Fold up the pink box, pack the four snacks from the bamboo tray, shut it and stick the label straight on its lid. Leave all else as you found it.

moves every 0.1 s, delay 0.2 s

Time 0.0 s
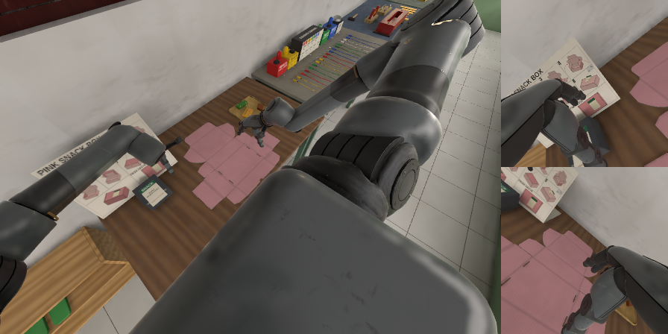C559 R503646369499600500423499564096t517487622i529606624m506607625r482607621e581536329 L416646336500600500577500436096t517513622i529394623m506393625r482393621e410569239 E450559

hold
L501500500
L504502499500501498500
L510505498501501494500
L516509497502501490500
L523511495502502486500
L529511495504503482500e495511487
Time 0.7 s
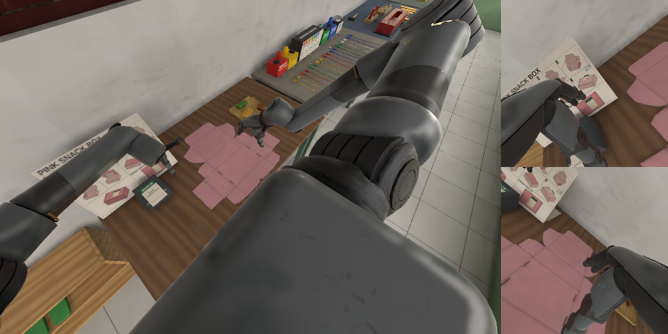C559 R503646369499600500423499564096t517487622i529606624m506607625r482607621e581536329 L419648336506600501576496435096t517513622i529394623m506393625r482393621e409571237 E450559

L534509494505502479500e495513486
L539506494507501475500e495517482
L542501494509500472500e496520479
L541495495511498469500e496522476
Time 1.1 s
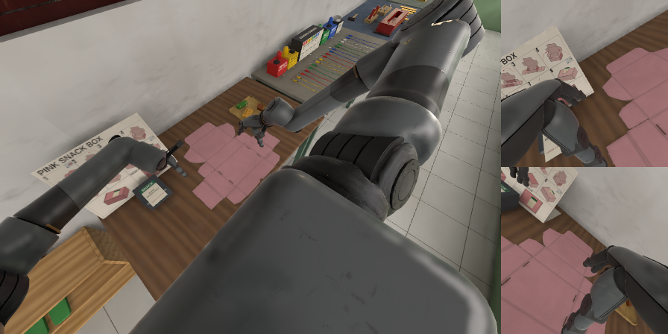C559 R503646369499600500423499564096t517487622i529606624m506607625r482607621e581536329 L431652334528596505572482432096t517513622i529394623m506393625r482393621e408575233 E450559

L538486497513495467500e497523473
L531479497515491466500e499525469
L519471499516487465500e501526465
L505466499517483464500e503526462
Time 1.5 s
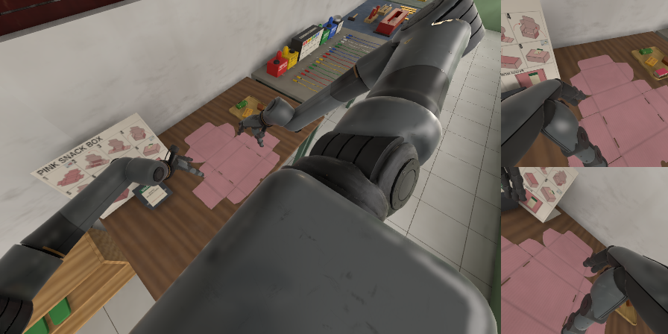C559 R503646369499600500423499564096t517487622i529606624m506607625r482607621e581536329 L450649333566572520561464430096t517513622i529394623m506393625r482393621e406583223 E450559

L489463499517477464500e505525461
L471463498516472463500e507524460
L456465496513468463500e509522462
L442470494510465463500e511519465
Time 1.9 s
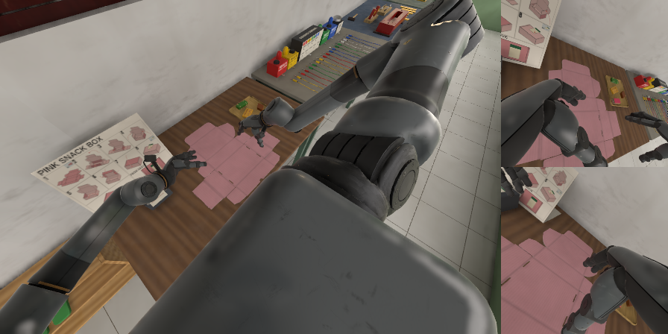C559 R503646369499600500423499564096t517487622i529606624m506607625r482607621e581536329 L451631334581517556556448435096t517513622i529394623m506393625r482393621e407596204 E450559

L436473494508464460500e512516472
L434478494506465457500e512513481
L436483495504467454500e510510489
L442485497505470450500e508508498
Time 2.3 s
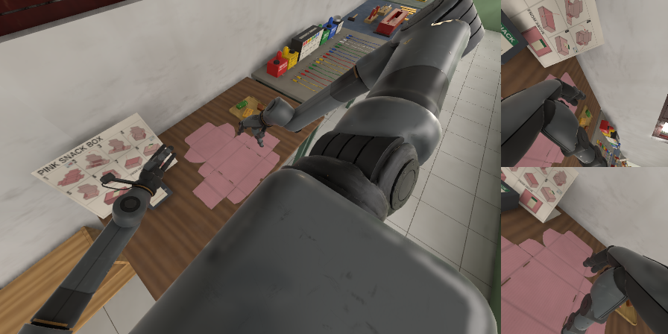C559 R503646369499600500423499564096t517487622i529606624m506607625r482607621e581536329 L425617332539471587548425454096t517513622i529394623m506393625r482393621e411601193 E450559

R500500500 L451489501506473446500e507506506
L461492504506476444500
L472496506506478444500
L482501506505480444500
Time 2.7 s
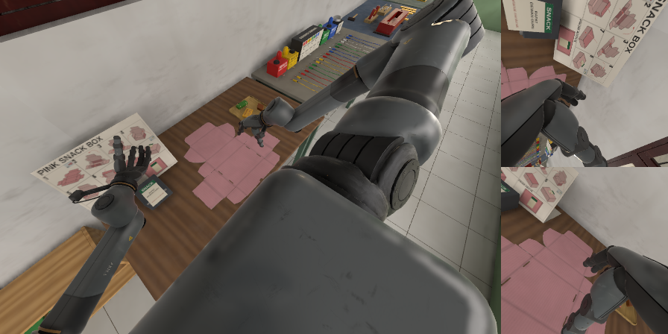C559 R503646369499600500423499564096t517487622i529606624m506607625r482607621e581536329 L402611331481459589508409460096t517513622i529394623m506393625r482393621e413603193 E450559

L490505504504481444500
L495508500502482445500e501500512
L496512493499482448500
L496513485496482451500
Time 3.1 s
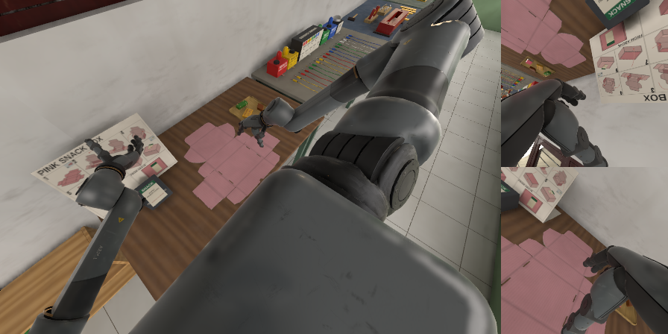C559 R503646369499600500423499564096t517487622i529606624m506607625r482607621e581536329 L391613333433491573451430447096t517513622i529394623m506393625r482393621e415605199 E450559

L495515476494482453500
L494514469492483456500
L492511461490484460500
L492508455489485464500e500501484
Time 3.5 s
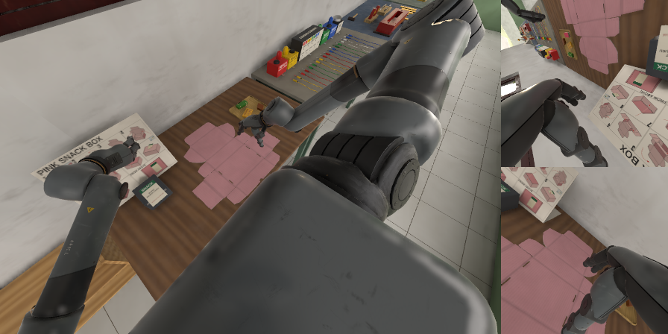C559 R503646369499600500423499564096t517487622i529606624m506607625r482607621e581536329 L389621324432554550432479430096t517513622i529394623m506393625r482393621e415604198 E450559

L493505451489487467500e502503482
L494501450489489471500e500501480
L496498452489491475500e499500480
L498495455490493478500e500499482
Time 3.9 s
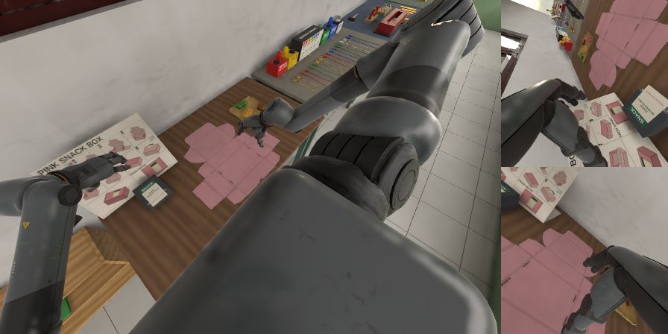C559 R503646369499600500423499564096t517487622i529606624m506607625r482607621e581536329 L387625304462588528442501418096t517513622i529394623m506393625r482393621e415605190 E450559

L500493459492495481500
L501492464493496485500
L502492470494497488500
L502494476495498491500
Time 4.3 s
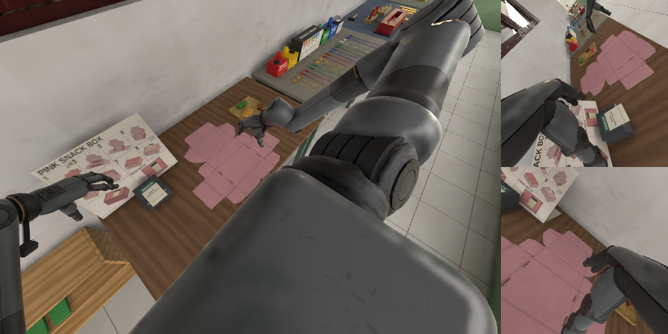C559 R503646369499600500423499564096t517487622i529606624m506607625r482607621e581536329 L388623285490599513451507413096t517513622i529394623m506393625r482393621e415605183 E450559

L502495483496499493500
L501497488497500495500
L500498494
L500499498
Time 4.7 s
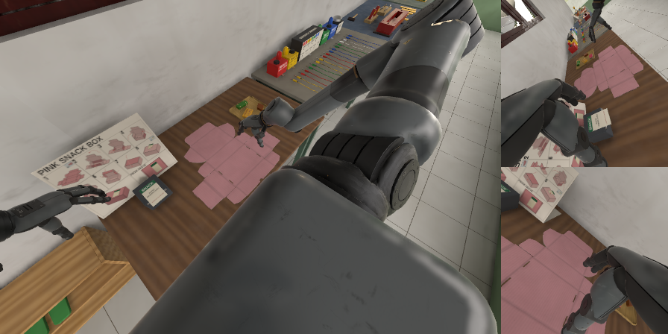C559 R503646369499600500423499564096t517487622i529606624m506607625r482607621e581536329 L390621276501600507454507411096t517513622i529394623m506393625r482393621e415604180 E450559

hold
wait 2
Lt500502499i500497498m500499499
Lt500509496i501489495m500493497r500497498
Lt500516491i502481488m500485491r499492495
